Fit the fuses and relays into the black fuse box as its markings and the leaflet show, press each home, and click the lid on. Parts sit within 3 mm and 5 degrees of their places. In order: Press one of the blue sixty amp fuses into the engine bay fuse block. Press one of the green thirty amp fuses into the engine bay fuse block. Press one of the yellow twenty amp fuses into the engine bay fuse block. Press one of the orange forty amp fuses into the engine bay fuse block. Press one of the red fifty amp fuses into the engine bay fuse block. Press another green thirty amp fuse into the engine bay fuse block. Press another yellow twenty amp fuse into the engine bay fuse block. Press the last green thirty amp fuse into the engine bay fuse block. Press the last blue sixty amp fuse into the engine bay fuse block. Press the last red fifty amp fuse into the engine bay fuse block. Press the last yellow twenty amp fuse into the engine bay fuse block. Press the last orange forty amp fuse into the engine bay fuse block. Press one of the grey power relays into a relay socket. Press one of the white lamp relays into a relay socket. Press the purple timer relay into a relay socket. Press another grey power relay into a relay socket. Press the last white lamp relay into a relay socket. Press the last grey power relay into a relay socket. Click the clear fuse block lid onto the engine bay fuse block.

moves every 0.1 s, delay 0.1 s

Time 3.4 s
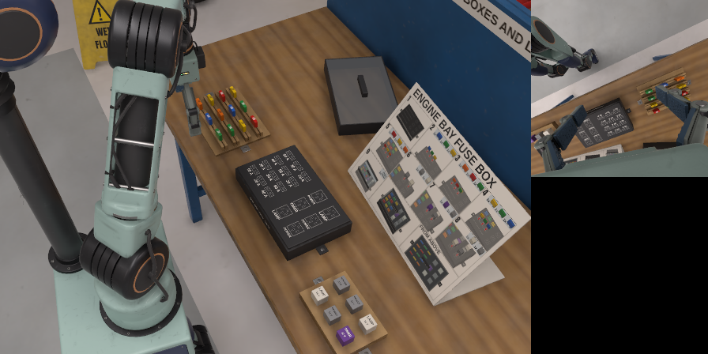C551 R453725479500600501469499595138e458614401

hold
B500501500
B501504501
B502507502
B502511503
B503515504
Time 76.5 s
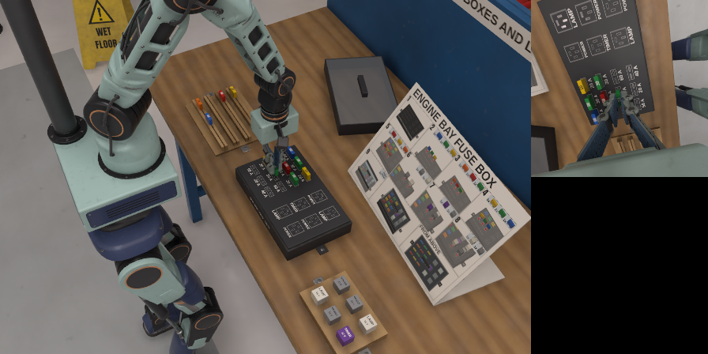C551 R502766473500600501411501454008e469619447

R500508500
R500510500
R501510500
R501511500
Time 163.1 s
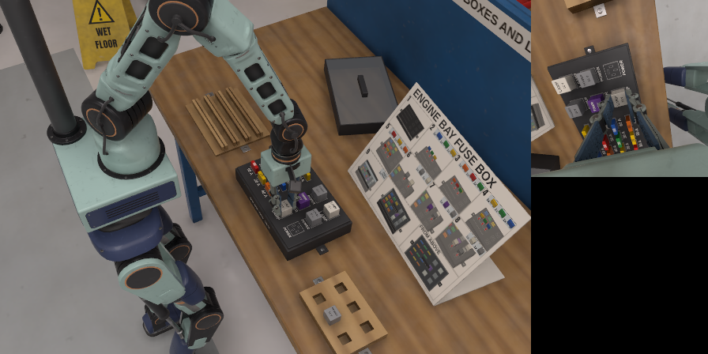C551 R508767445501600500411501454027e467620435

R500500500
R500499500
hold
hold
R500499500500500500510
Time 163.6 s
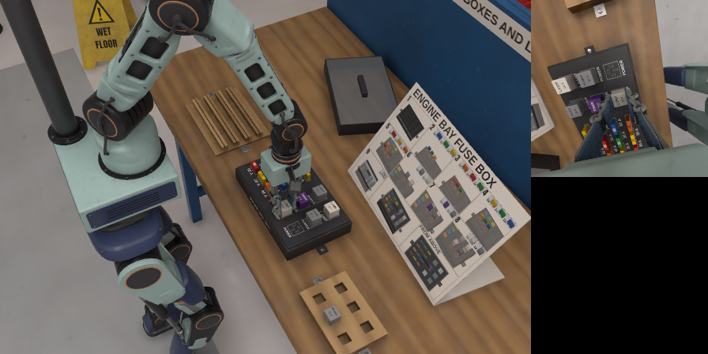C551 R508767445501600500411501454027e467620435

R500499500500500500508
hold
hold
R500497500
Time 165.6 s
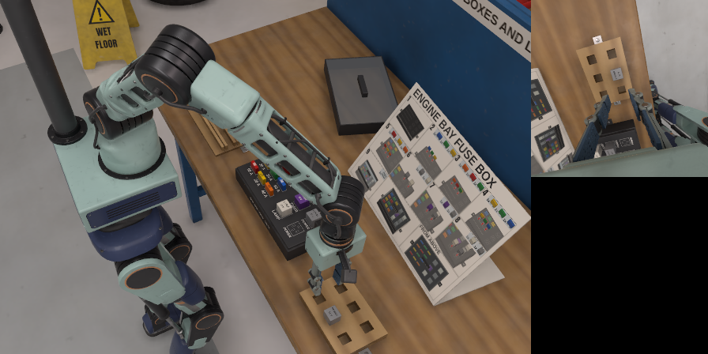C551 R531759384500600501411500454042e466634406

R507516480
R504515489
R502512496
R501507499
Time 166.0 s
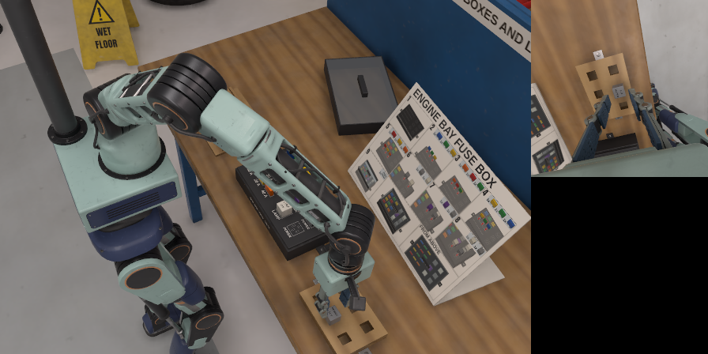C551 R533765379499600502411500454042e470640402

R500503500
hold
hold
hold
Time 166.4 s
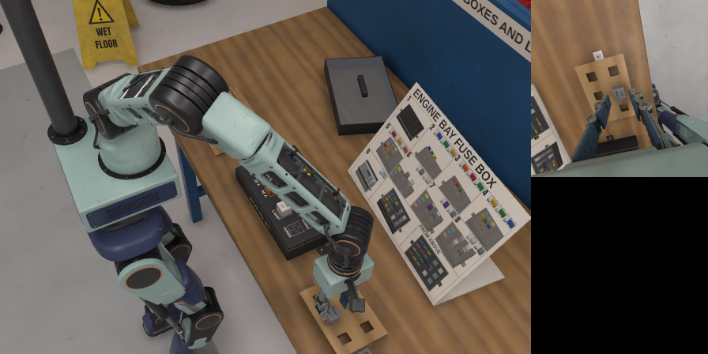C551 R533766379500600501411500454042e470640402

hold
R500507501
R500514501
R500517500
R500515500
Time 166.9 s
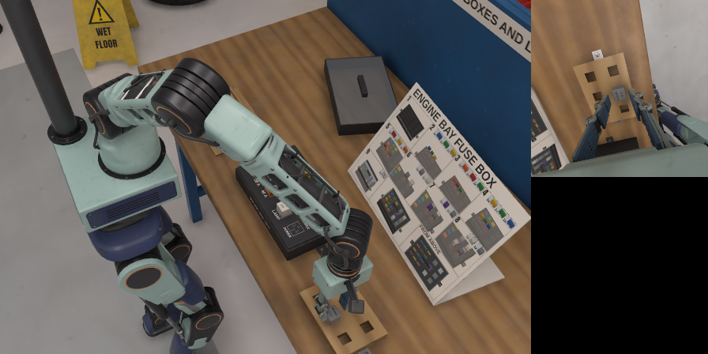C551 R533771379499600501411500454042e471643401

R500511500
R500507500
hold
hold
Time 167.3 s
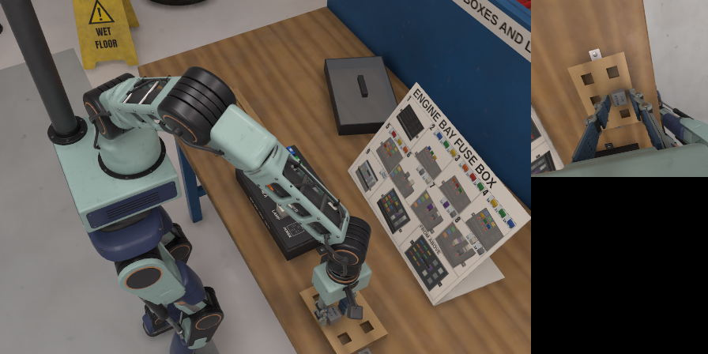C551 R533774379500600501411500454042e473644400

R500500500500500500460
R500500500500500500460
R500500500500500500460
R500500500500500500465
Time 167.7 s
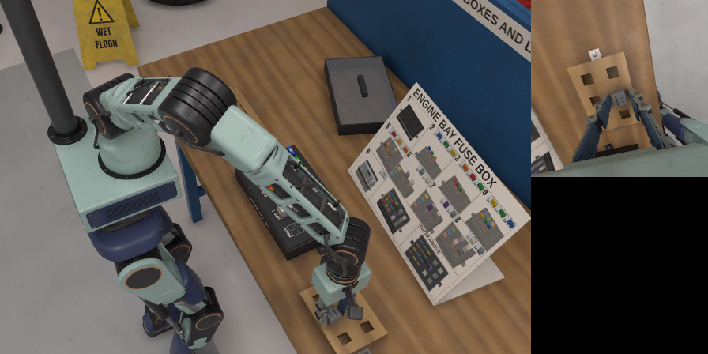C551 R533774379500600501411500454030e473644400

hold
hold
R500499500
R500493500
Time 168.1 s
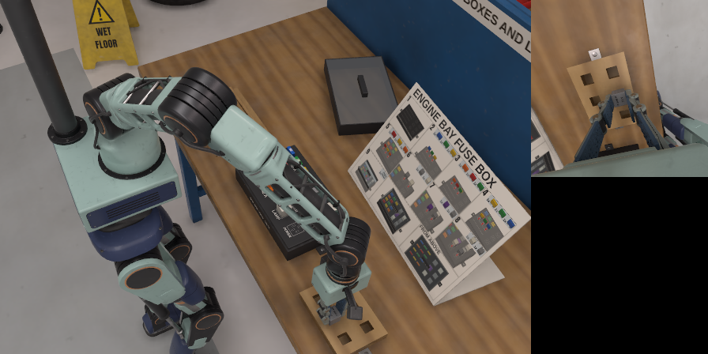C551 R533774379500600501411500454027e473644400

R500486501
R499477504
R498470508
R493467520500500500500
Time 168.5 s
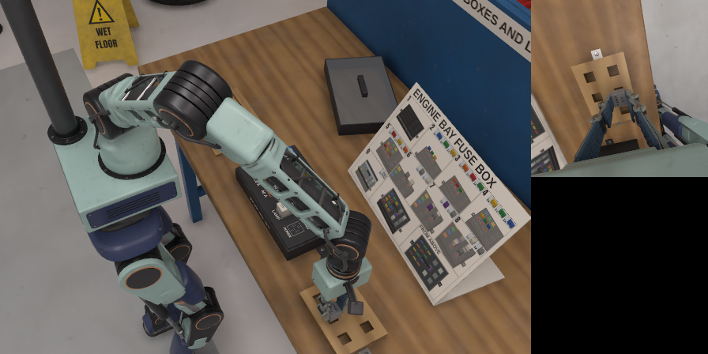C551 R533767380500600501411500454027e469639403

R489469533
R485477544
R484486548
R483494550
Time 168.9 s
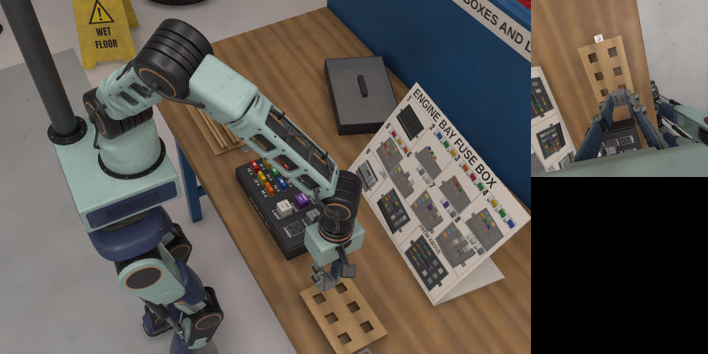C551 R527755395501600500411501454027e463626414

R483498551
R483502549500500500500
R484504547
R486507541
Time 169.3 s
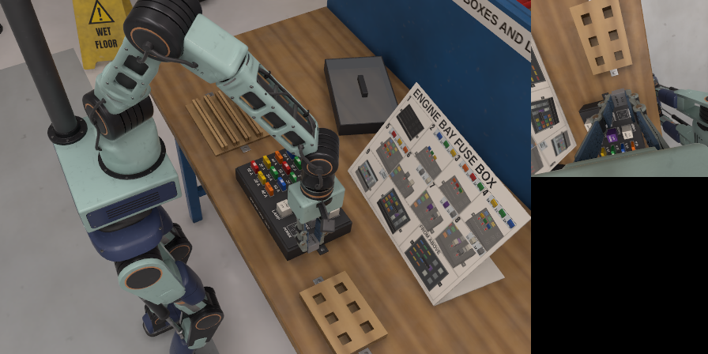C551 R519755420501600500411501454027e460620425

R488510534
R491513526
R495514517
R498513508
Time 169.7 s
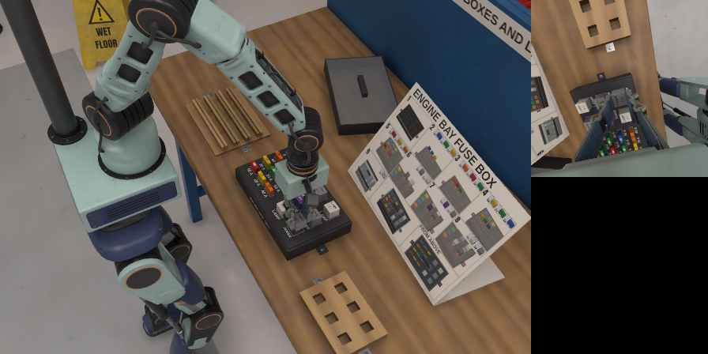C551 R515759431501600500411501454027e463619429

R499510503
hold
hold
R500500499
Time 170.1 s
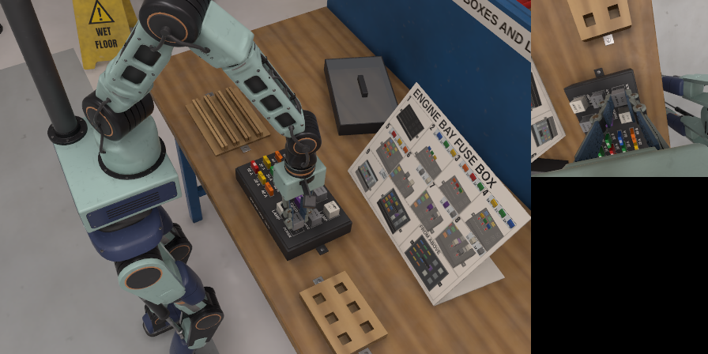C551 R515763432500600501411501454027e464620429

hold
hold
hold
R500502500
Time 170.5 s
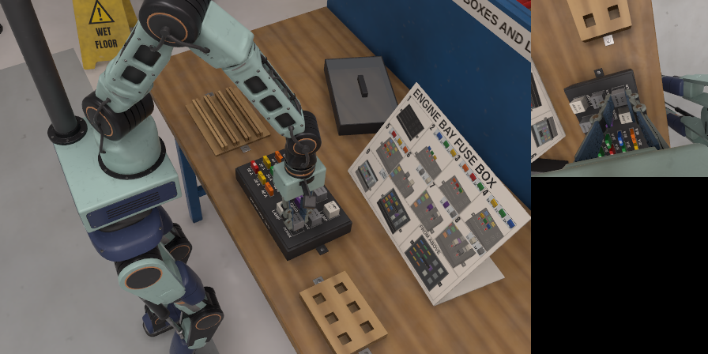C551 R515763432500600501411501454027e465621429

R500504500
R500506500
R500506500
R500506500
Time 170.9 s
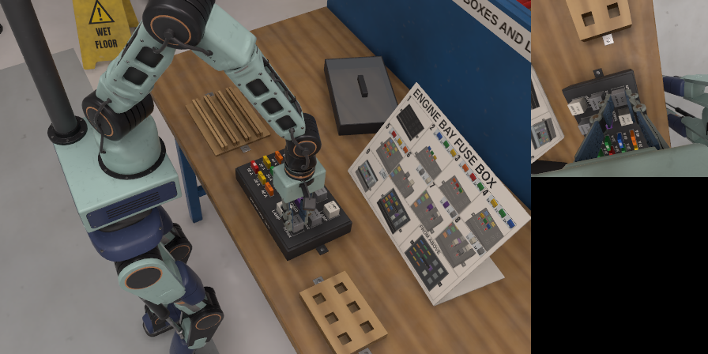C551 R515765432500600501411501454027e466622428

R501507500
R501509500
R501511499
R501512499
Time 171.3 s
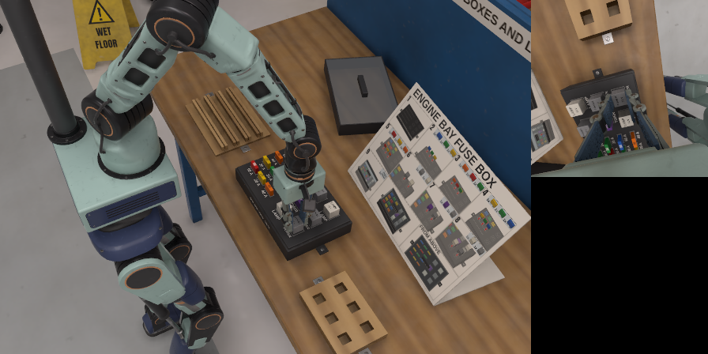C551 R515767432500600501411501454027e468623428

R501509499
R500507500499500500500
R500504500
R500502499
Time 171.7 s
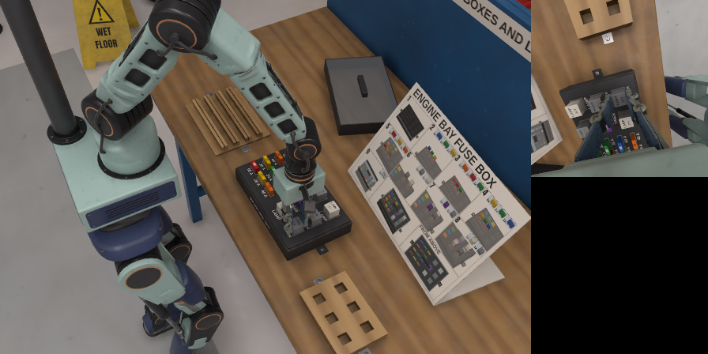C551 R515767432500600500411500454027e468623428

R500500499
hold
hold
R500499500500500500510
R500499500500500500508
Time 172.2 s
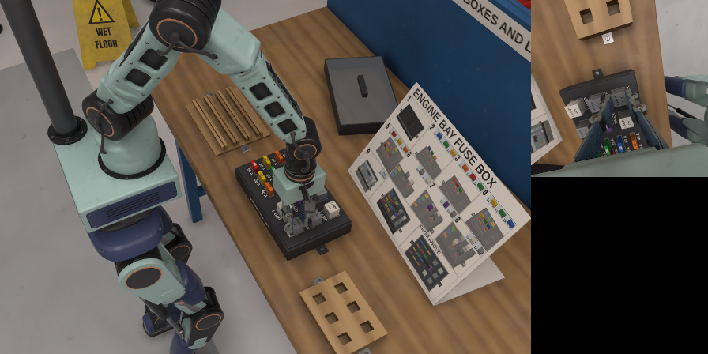C551 R515767432500600501411501454028e468623428

hold
R500500500
R500497500
R500491500
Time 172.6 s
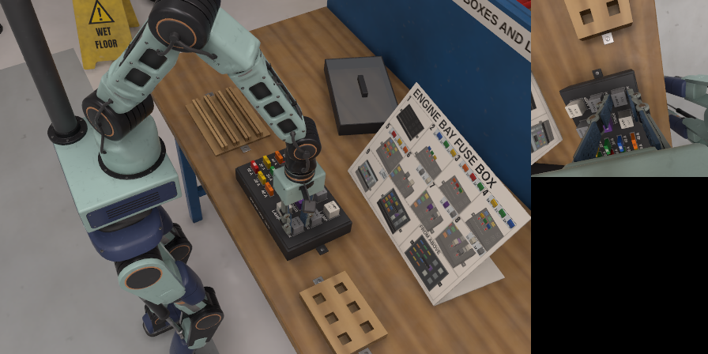C551 R515766432500600501411500454035e467622428

R501483503500501500500
R503476507500502500500
R508477519500504500507
R515486535500504500500e503498513
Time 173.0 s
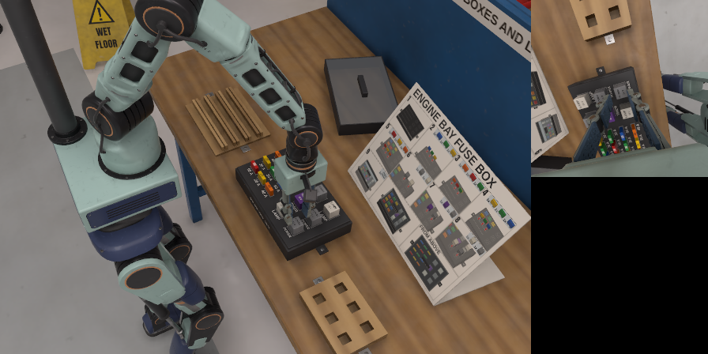C551 R517757436501600501410501457037e462618432

R520494546500504500500
R522497549500504500500
R521498550500504500500
R521500550501504500500
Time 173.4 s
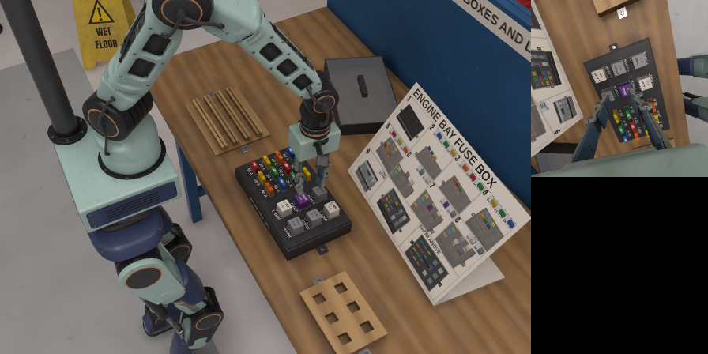C551 R527755460500600500407500463042e469620440

R522500551501504500500
R522500550501504500500
R522500551501504500500
R521501550500504499500
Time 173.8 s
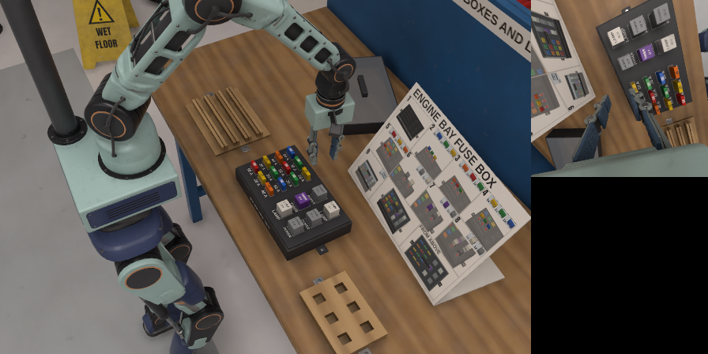C551 R535755479500600501405500469042e478625450

R521500549500504499500
R521500550501504499500
R522500550501504499500
R522500551501504499500
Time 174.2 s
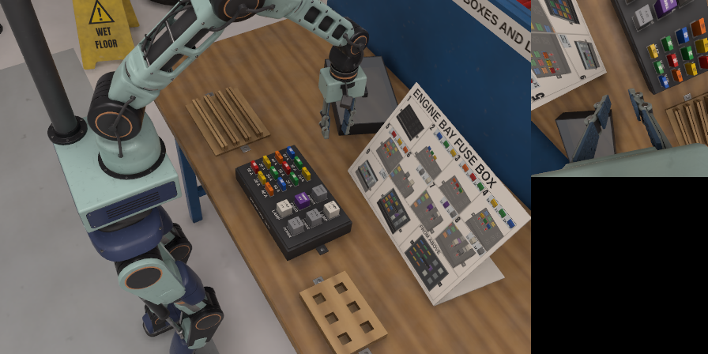C551 R544756501500600501403500475042e486632461

R521500551501503499500
R521500550500503499500
R522500550500504499500
R521501550501504499500
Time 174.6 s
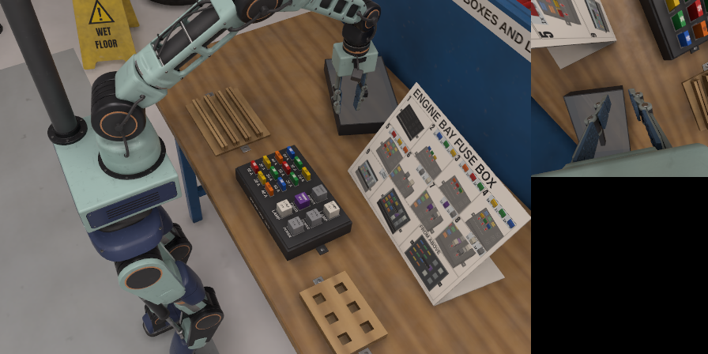C551 R554755523500600500402500480042e493643475

R521501550501504499500
R521502549501504499500
R520504546501504499500
R518506541501504499500
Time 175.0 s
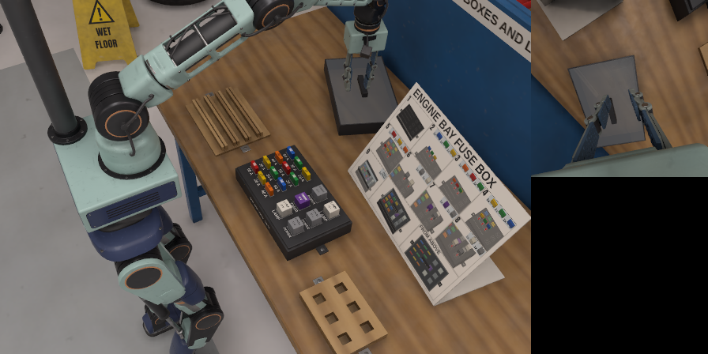C551 R562756544500600501401500486042e498660490

R515508533501504499500
R512511525500504499500
R508512516500503499500
R504511508
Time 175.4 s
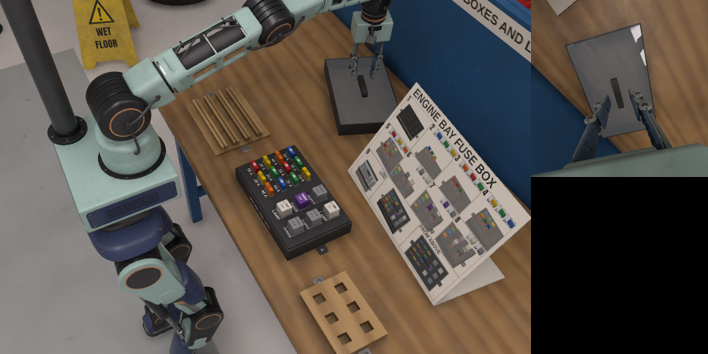C551 R567761556500600501400500492042e498679501

R502507502
hold
hold
hold
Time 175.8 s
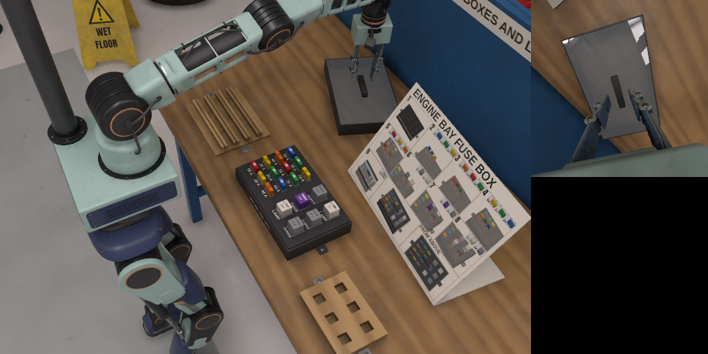C551 R568763556501600501400501492042e498681502

hold
hold
R501507500500500499500
R502514501
R502517501499500499500
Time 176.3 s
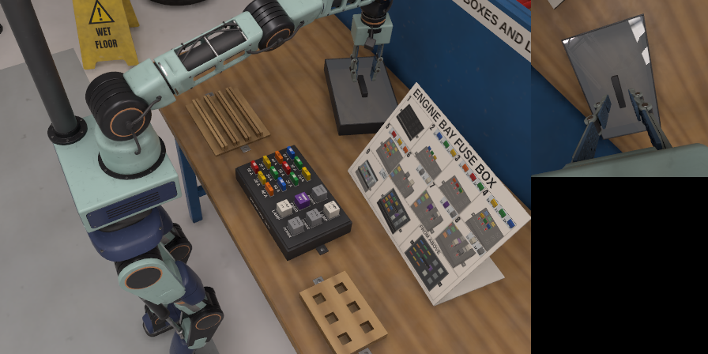C551 R568765556502600501400502492042e498682502

R501516501
R500511500
R500507500
hold
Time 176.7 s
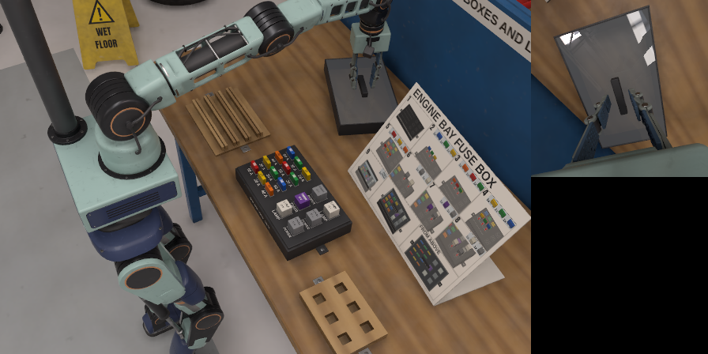C551 R568771556502600500400502492042e498685503

hold
hold
R500500500500500500460
R500500500500500500460
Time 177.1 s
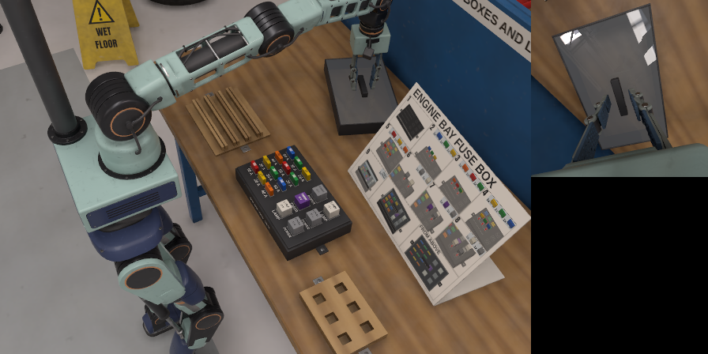C551 R568771556502600500400502492040e498685503

R500500500500500500460
hold
hold
hold
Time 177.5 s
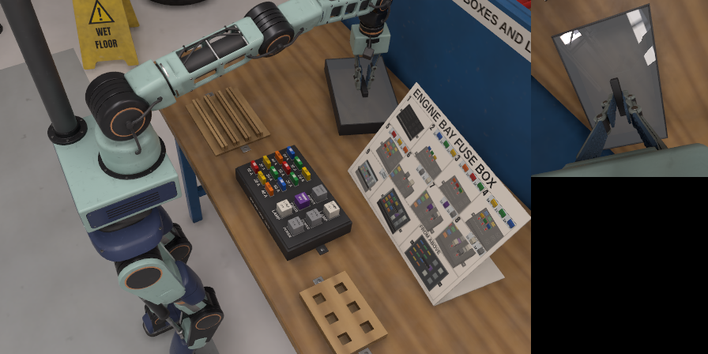C551 R568771556502600500400502492016e498685503

hold
hold
R500494500
R500486500
R497474499500499500500
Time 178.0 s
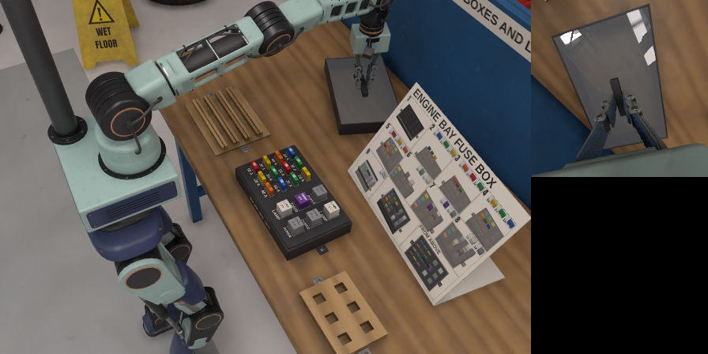C551 R568769556502600500400502492015e498684503

R493466498500497500500
R483463494501496500500
R472465488500496500500
R463470482500496500500
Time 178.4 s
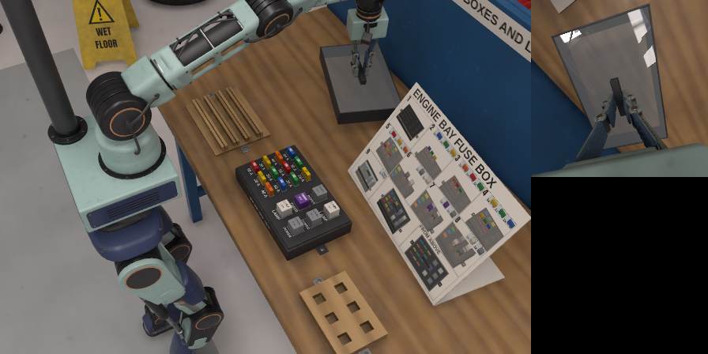C551 R561754554503600501401503487015e495662496

R457477479500496501500
R454486475499496502500
R454491473499496502500e480459474
R454495469499496502500
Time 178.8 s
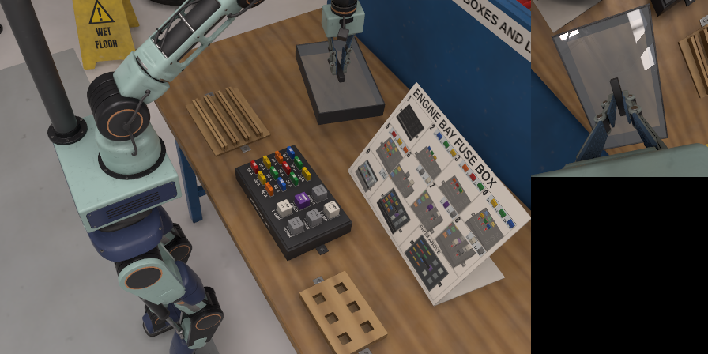C551 R539747542503600502402503480015e486639484

R458497466499496501500
R461499463499496501500
R464499461499496502500
R467500457499496502500
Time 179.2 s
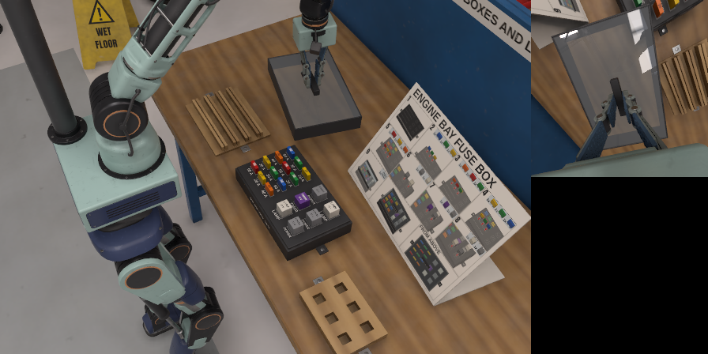C551 R523747525503600502404503474015e475625473

R471500455499496501500
R476500451499496501500
R480499450500496501500
R485499450500497501500
